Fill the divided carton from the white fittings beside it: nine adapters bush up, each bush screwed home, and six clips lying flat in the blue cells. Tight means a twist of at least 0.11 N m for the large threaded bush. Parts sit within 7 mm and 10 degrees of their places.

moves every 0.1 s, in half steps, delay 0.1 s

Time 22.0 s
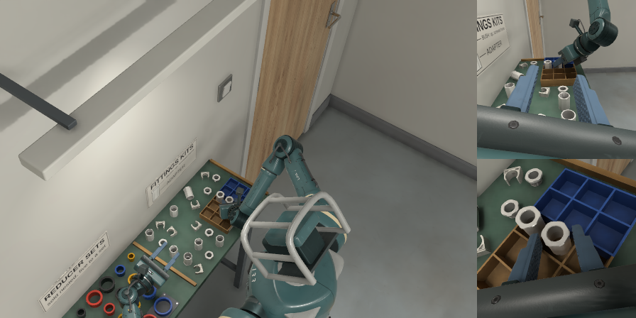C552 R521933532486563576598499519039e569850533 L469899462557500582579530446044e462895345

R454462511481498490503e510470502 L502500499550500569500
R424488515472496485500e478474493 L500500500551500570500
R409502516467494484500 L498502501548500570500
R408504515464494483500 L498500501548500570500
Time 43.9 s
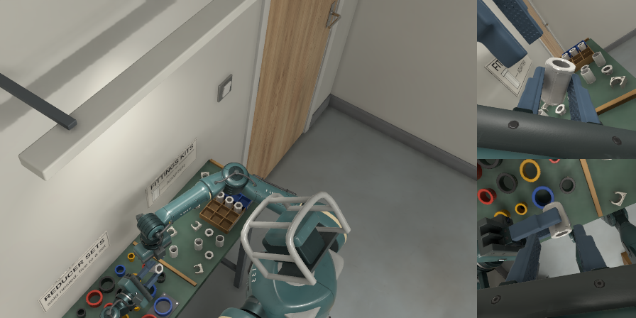C552 R458889442501600499573500568042e518834488 L458899445557499582565562456029e463891335

L499500498447500426500
L500500500452500430500
L500500500470500457500
L500500500490500485500
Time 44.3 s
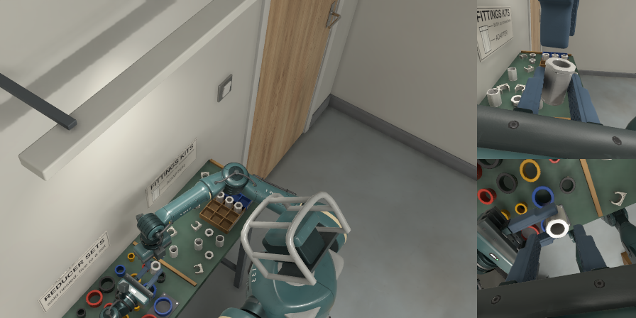C552 R458889442501600499573500568042e518834488 L457899445557499582582503443029e461888334

hold
hold
R500504500501490502500
R500508500501478502500
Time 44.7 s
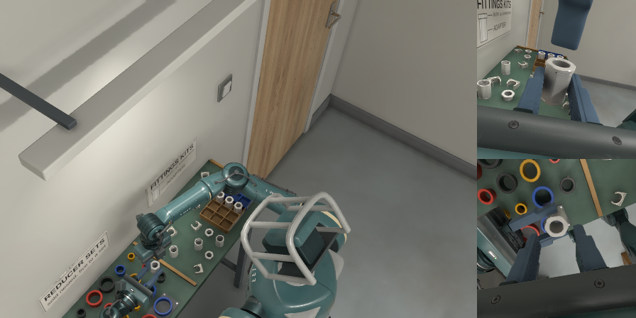C552 R458889442500600499573500569042e518834488 L457899445557499582582500443029e461887334

R498510501501468502500
R498512501501464502500
R500512500500464500500
R500514500500464500500
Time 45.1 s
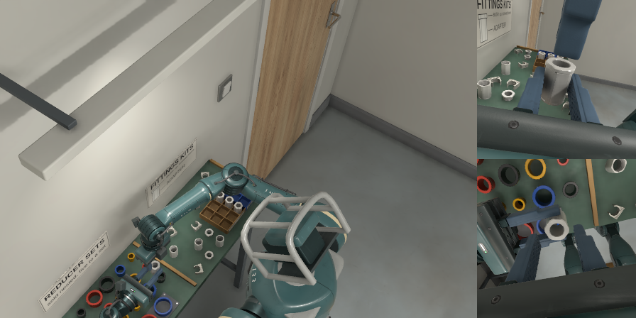C552 R457891442499600500554500584042e517836488 L457899445557499582582500443029e461888334

R500524500501472502500
R500530500501484502483
R500518500500494500500
R500504500500498500500
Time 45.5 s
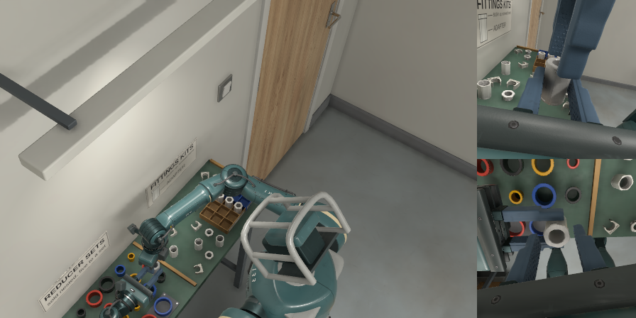C552 R457896442499600500538500592034e517838489 L457899445557499582582500443029e461888334

R500500500
hold
hold
L500500500500500500515
hold
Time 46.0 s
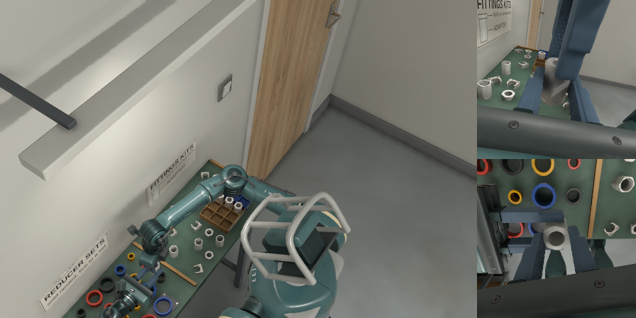C552 R457896442499600500538500592030e517838489 L457899445557499582582500443033e461888334

hold
hold
R510498515
R526496541
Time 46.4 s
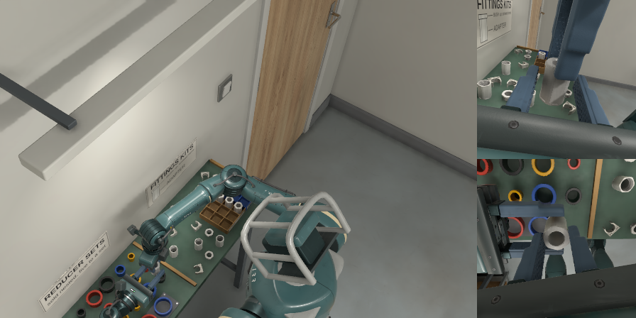C552 R458896443498600500538500592030e518838490 L457899445557499582583500443044e461888334

R542500566500506500500
R551510584499518498500
R553520592499528498500
R554526594499532498500
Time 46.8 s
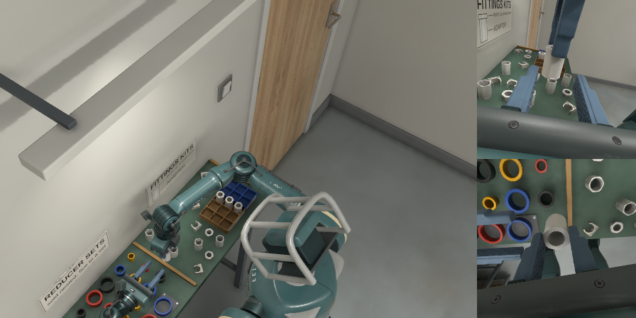C552 R468898461498600500549501587030e528838507 L457899445557499582583500443044e461888334

R553526592500534500500
R551526593500534500500e569504563
R552526595501534497500e570504556
R552524595499534498500e572508550
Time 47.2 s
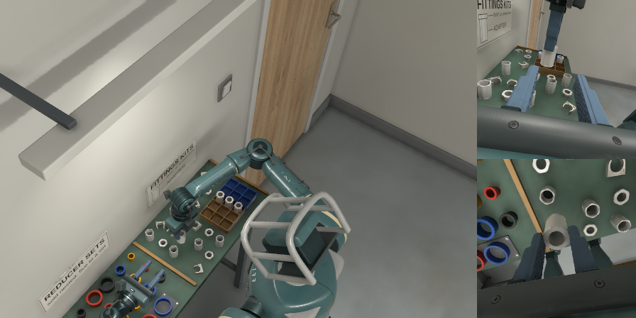C552 R480904481499600500570501572030e544840521 L457899445556499583583500444044e461887334

R551526593500534500500e573510545
R552526595500536500500
R554526594501534497500
R552526595501534497500
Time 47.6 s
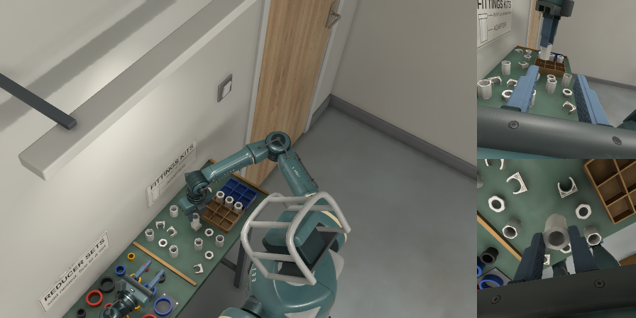C552 R492910502499600500586501551030e561843530 L457899445557499583583500443044e461887334

R551528593500534500500
R552528595500534500500
R548524587500532500500
R542520575500528500500
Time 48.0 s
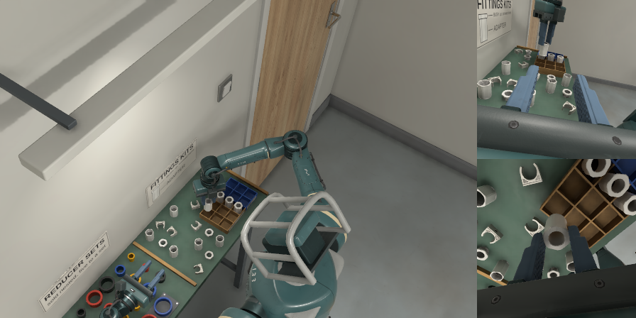C552 R503916522499600499596501527030e576846535 L458899445557499583583500443044e461887334

R529514550502520499500
R514506522
hold
hold
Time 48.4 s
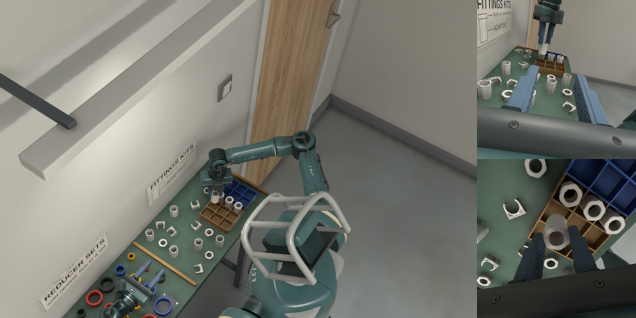C552 R507917529500600500598500518030e580847535 L457899445556499583583500444044e461887334

hold
R498514501e493500499
R496530500499500498500e486504499
R496544500
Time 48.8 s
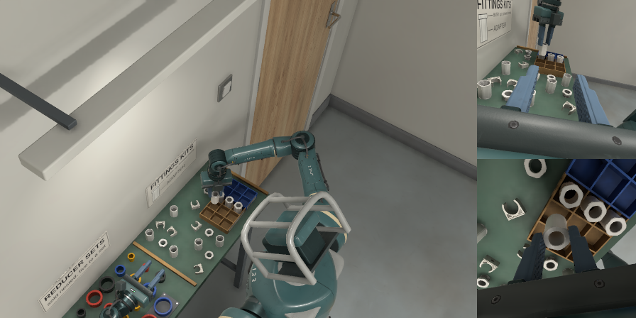C552 R506921529500600500598500519030e579848535 L458899445557499582582500443044e461887334

R498552501
R500546500
R500538500
R500524500
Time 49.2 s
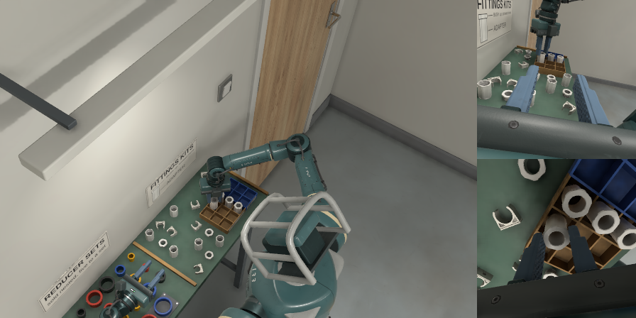C552 R506931529500600500598500518030e577852535 L457899445557499582583500443044e461887334

R500512500500500500510
R500502500500500500509
hold
hold
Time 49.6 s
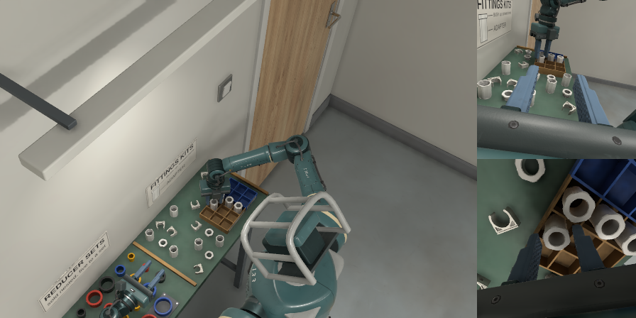C552 R506932529500600500598500519039e577852535 L457899445557499583583500443044e461887334

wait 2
R497474495 L496490493508500494500
R490452485500498500500 L490480485518500486500
R470462457500492500500 L486474478525500482500
R451486433500488500500 L485472476528500481500
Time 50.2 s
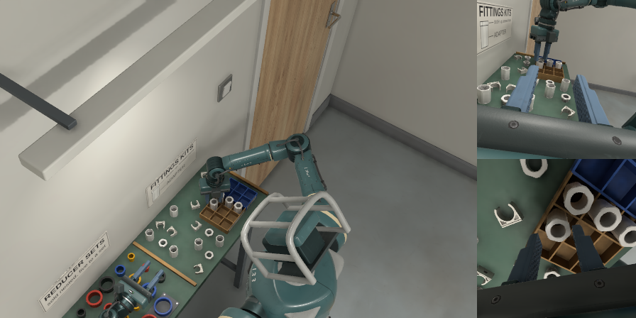C552 R504926526500600500598500520039e575850534 L456896443556488582582500443044e463890334

R443498422500486500500e431498485 L484474479528500481500
R442502420500486500500e429498481 L486478482519502481500
R442502420500486500500e426500476 L494486489491514462500
R444504419500486500500e426504471 L498496496463526438500
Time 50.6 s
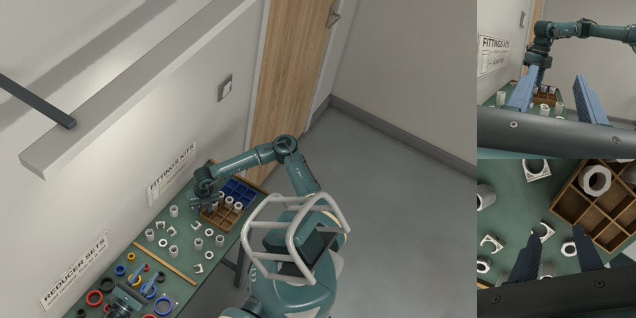C552 R492925509501600500595500530039e559850530 L453891439554467578581495442044e465893335

R442504420500486500500e428504466 L499500498451530429500
R442504420500488500500 L500500500450532427500
R442502420499488503500 L500500500450532427500
R445504421499486503500 L500502500448532428500
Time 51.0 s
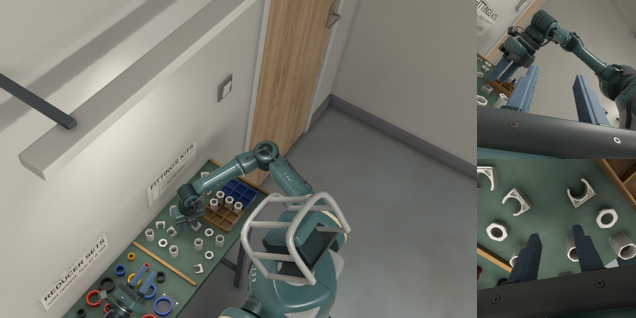C552 R479926491501600500592499539039e543851521 L453891438554465577547437439044e462889335

R452502430500488500500 L500500500448532428500
R462502445500490500500 L500500500449532430500
R477500469 L500500500448532428500
L500500500453530432500
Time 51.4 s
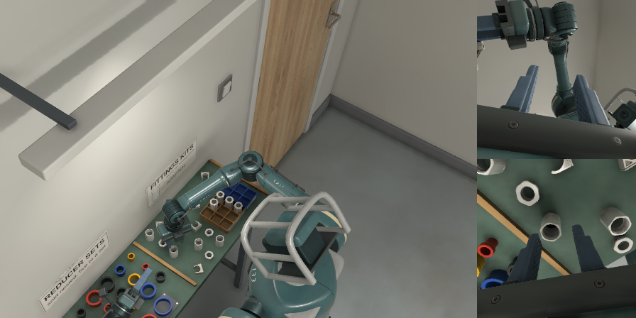C552 R470927477500600500588500547039e533853513 L453891438554466577490407466044e459884335

L500500500471518459500
L500500500
L500500500499502498500
hold
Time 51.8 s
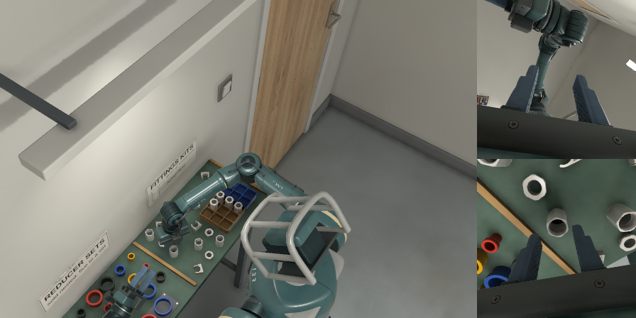C552 R469926477500600500588500547039e533853513 L453891438553466577463408485044e458883335

hold
R501518502
R503536501500502500500
R503544501
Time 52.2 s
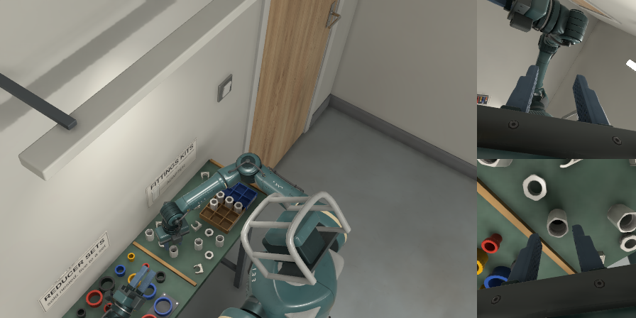C552 R470929477500600500588500547039e533855513 L453891438554465577463408485044e458883335

R500540500500500500485
R500524500
hold
hold
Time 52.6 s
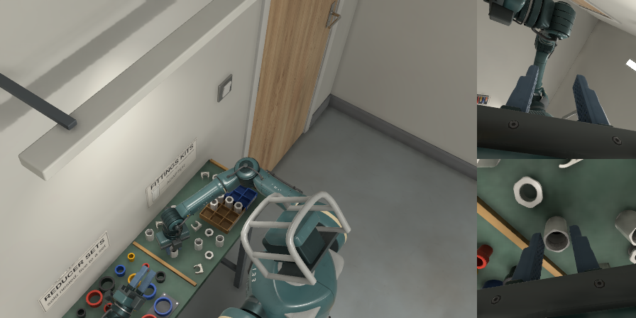C552 R470936477500600500589500546030e532858512 L453891438554465577463408485044e458883335

hold
hold
hold
R500466500
R499432498498500501500
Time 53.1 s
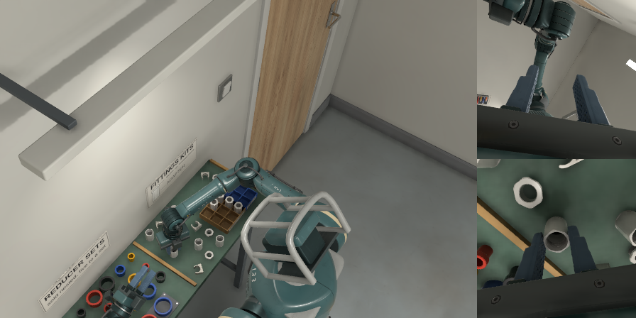C552 R470933477500600500589500546029e533856513 L453891438554465577463408485044e458883335

R497414490492500506500
R497416481485500510500
R493434474477500517500
R490456469470500520500
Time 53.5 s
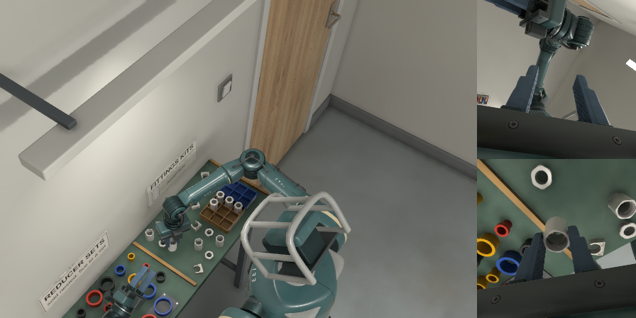C552 R469916474492599489588512546029e538850517 L453891438554465577463408485044e458883335

R489470467468500521500
R489470467468500521500e536514526
R489468467468500521500e532514522
R491468466468500521500
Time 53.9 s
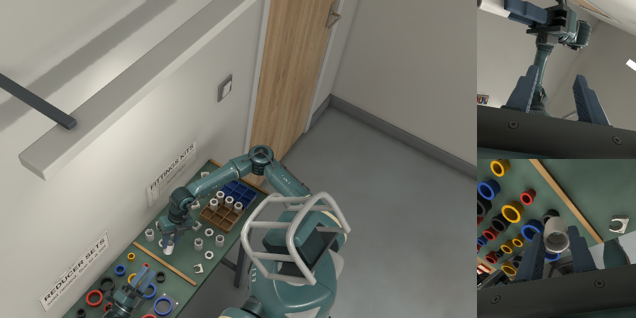C552 R466908467476591466584537540029e545853523 L453891438554465577463408485044e458883335

R491468466467500522500
R490468469467500524500
R490466469469500523500
R490466469468500521500
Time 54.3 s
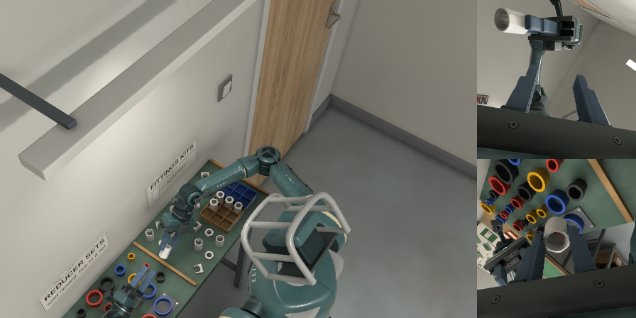C552 R464901459462575446576559528029e551860526 L453891438554465577463408485044e458883335

R492466468468500521500
R492464468469500523500
R492464468469500523500
R491464471468498521500
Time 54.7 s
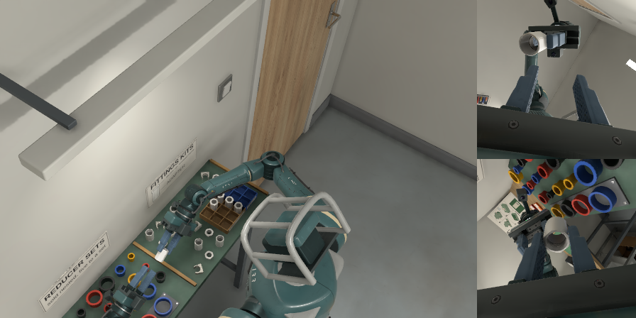C552 R463893452451553431565575512029e556868527 L453891438554466577463408485044e458883335

R494468476472498519500
R496474480477500517500
R498486488
R500496496496500502500
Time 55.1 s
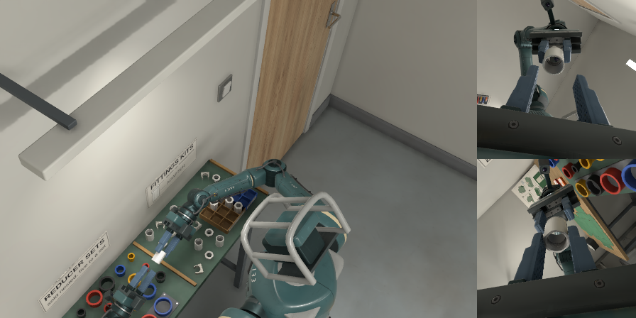C552 R462888448446535423555583499029e558876525 L453891438554466577463408485044e458883335

hold
R500500500
R498500496
R489506483
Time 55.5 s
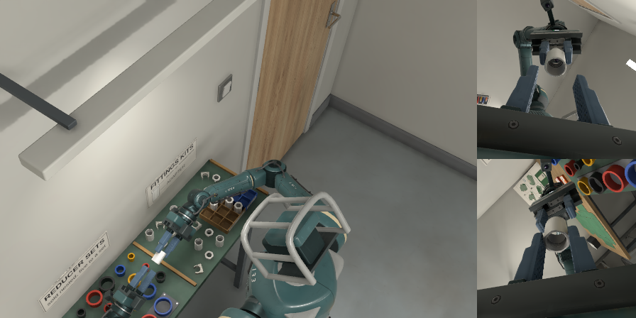C552 R462887448446535423556583499029e558876525 L453891438554465577463408485044e458883335

R479512468
R474516459
R476516463 L500500500500500500480
R485510481
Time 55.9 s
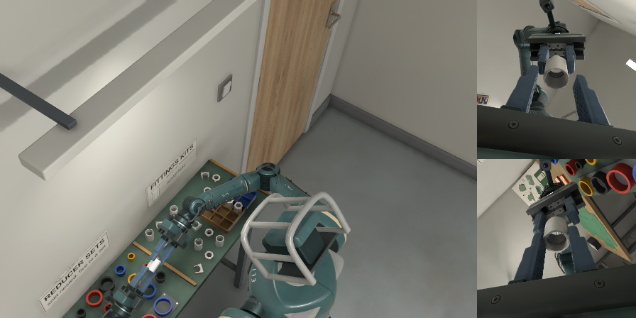C552 R457890440446535423556583499029e551877521 L453891438554465577463408485040e458883335

hold
hold
hold
hold
R500500500500500500512
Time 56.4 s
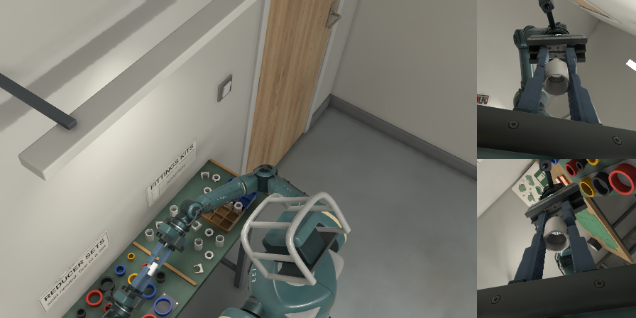C552 R456891440446535423556583499029e550877521 L453891438554466577463408485029e458883335

hold
hold
hold
R509496513e512490510
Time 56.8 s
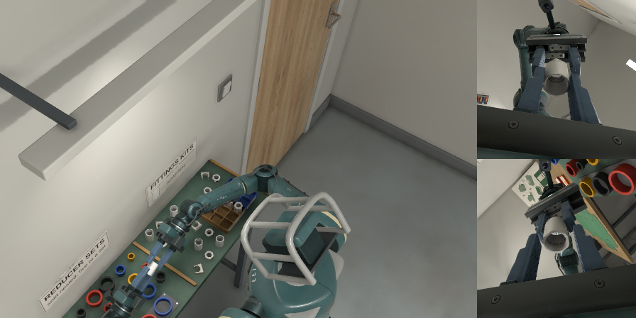C552 R456891440446535423556583499041e550877521 L453891438554465577463408485029e458883335

R524486537502500499500
R527494551508502494500
R516516552517504484500
R504534546525504478500
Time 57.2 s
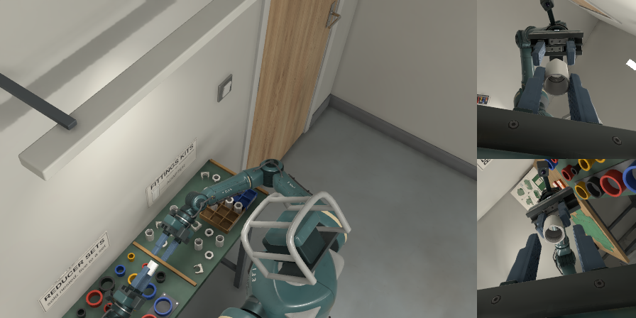C552 R461891449447543426560580503041e556872525 L453891439554466577463408485029e458883335

R498542544528504476500
R497542542528504476500
R497542542528504476500
R496542540529504478500
